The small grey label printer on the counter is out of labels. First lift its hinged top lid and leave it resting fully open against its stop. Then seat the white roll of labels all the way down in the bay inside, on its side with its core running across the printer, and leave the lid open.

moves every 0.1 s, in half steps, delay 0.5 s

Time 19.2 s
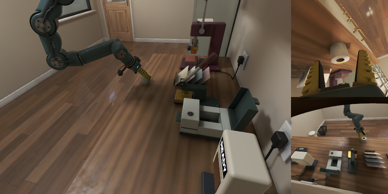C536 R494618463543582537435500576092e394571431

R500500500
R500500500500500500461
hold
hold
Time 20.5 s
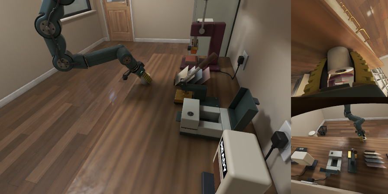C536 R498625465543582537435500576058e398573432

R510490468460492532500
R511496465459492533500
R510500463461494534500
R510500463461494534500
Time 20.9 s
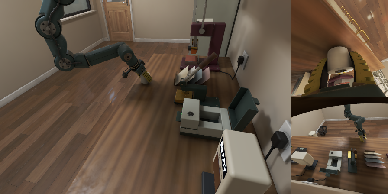C536 R498621464537588531433502574058e404574434

R510502463460492532500
R511500465459492533500
R510500463461492534500
R513498464460492532500
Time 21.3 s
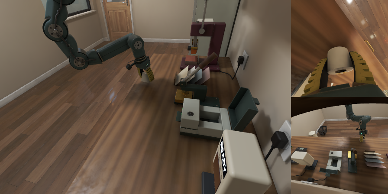C536 R500620457514599506428506569058e421575440

R510500463460492532500
R509500466460492532500
R509500466462492531500
R509500466464492530500
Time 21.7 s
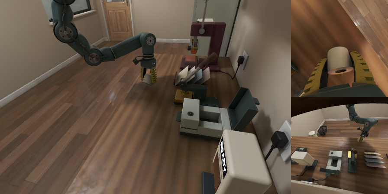C536 R502620449490597478423506564058e437573447

R509506470466492527500
R508510476472494524500e560466528
R503516485480496517500
R502518490487496509500
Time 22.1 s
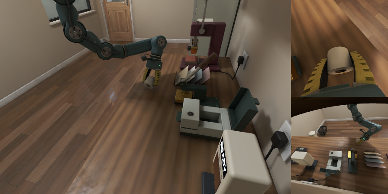C536 R504620442470582451418504558058e451566454

R498516496494498505500
hold
hold
hold
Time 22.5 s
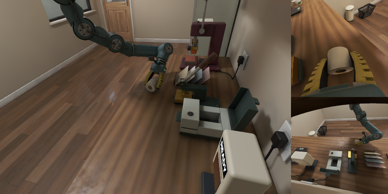C536 R506622436458562433415501553058e463559459

R499500498500500500523
hold
hold
hold
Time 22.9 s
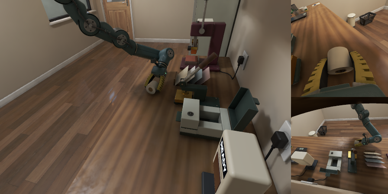C536 R506624435457557430415500552058e466558461

R500500500501502497509
R500492500502510487500
R500484500505522475500
R498478501508532464500
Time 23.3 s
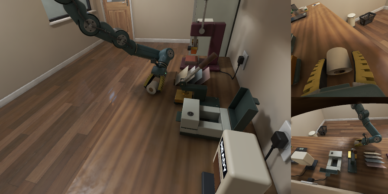C536 R506624435457557430415500552081e466558461

R499474503511540456500
R500474500513544451500
R500480500513544451500
R500486500513544451500
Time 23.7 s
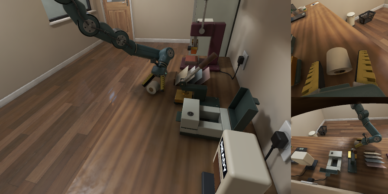C536 R506623435458561433418505556092e463560458

R502490504513544451500
R503492501513544451500
R503492501513544451500
R503492501513544451500
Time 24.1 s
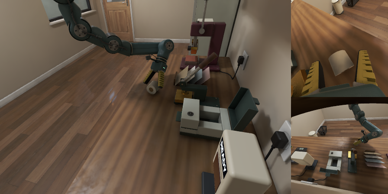C536 R506617435464579451442523579092e452563451

R503492501513544451500
R502494499513544451500
R503494501513544451500
R503492501512542453500
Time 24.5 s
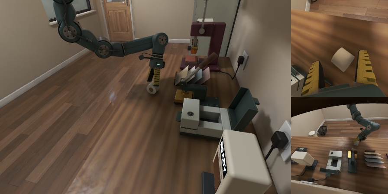C536 R506615435483593468481529594092e440567446

R503492501511540456500
R502494499508532464500
R500496500507522474500
hold
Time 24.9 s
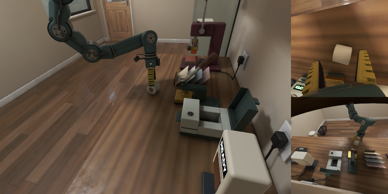C536 R507614435510597478522520596092e426569442

R500500500500502496500
hold
R500500500500500500500
R500502500500500500484
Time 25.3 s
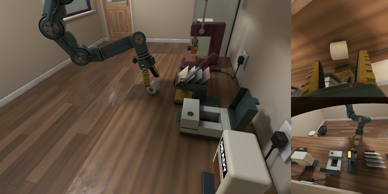C536 R507612435532592479550503587092e415570438

R502510499
R504518498
R505518497
R504516500
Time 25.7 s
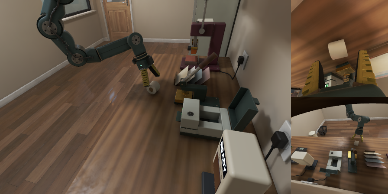C536 R507612436535591479552500585092e414570438

hold
hold
hold
R500500500500500500464
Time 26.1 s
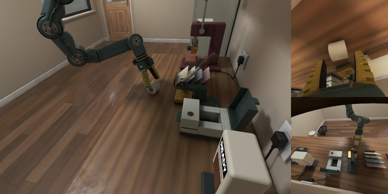C536 R508614435535591479552500585076e414571438

hold
hold
hold
hold
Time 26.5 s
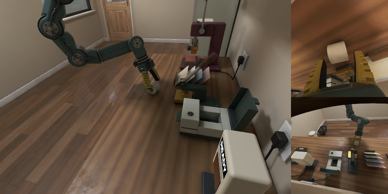C536 R508616435535591479552500585076e415571438

hold
hold
hold
R504478487500500500493
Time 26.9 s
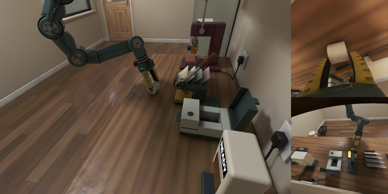C536 R508616435535591478552500585048e415571438

R508456471500500500504
R516440449500498500500
R519440429500494500500
R524444413499492498500
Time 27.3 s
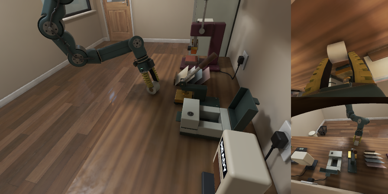C536 R508616435535591478552500585048e415571438

R523452407497490499500
R525454406497490499500
R525456406497490499500
R528456406499490498500
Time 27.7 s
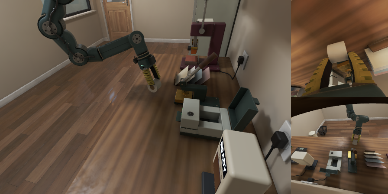C536 R511605425536591480550499587048e418569440

R530460407499490498500
R543462410499490498500
R555470415497490499500
R570478423497492499500
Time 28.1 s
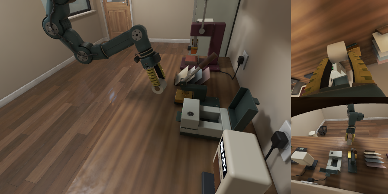C536 R516595405538591482543500590048e428567439

R579486431499494498500
R588492440499494498500
R591498446499494498500
R594500451498494496500
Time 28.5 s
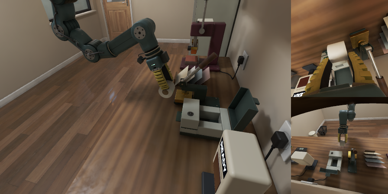C536 R525588386540591485536499593048e443563432

R592504452498496496500
R581522460499498498500
R561542470497498499500
R534550487
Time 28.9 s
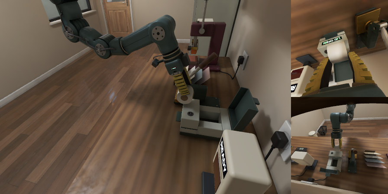C536 R543586372541590487531499595048e461554422

R515544499
R505528504
hold
hold
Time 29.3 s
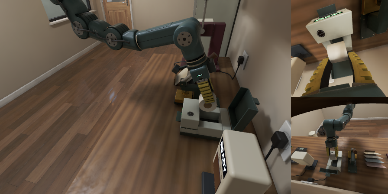C536 R559590363542590488529500596048e475543414

hold
hold
R501520502
R501540502
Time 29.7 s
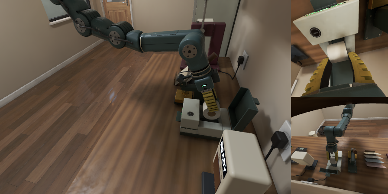C536 R561596362542590487529501596048e476543414

R498550501
R500546500
R500538500
R500526500
R500512500
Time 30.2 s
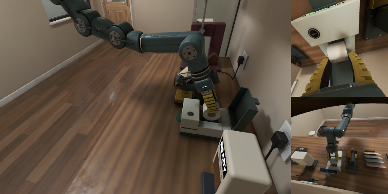C536 R561600363542590487529500596048e476543414

R500504500
hold
hold
R500500500500500500523
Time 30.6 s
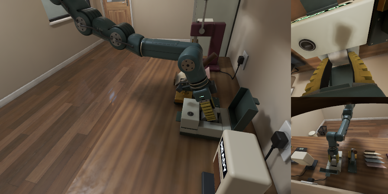C536 R561609363542590487529501596048e477544414

hold
hold
hold
R498496501
R494474501
